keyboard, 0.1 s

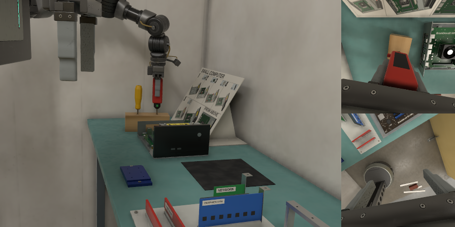R -129 50 509, 0 100 0, 3 0 -100, 110. L -47 245 1518, 0 100 0, 7 0 -100, 42. Base. Camera 411, 1 21 98, 100 -4 0

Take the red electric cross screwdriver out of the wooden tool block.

L> r16 x10
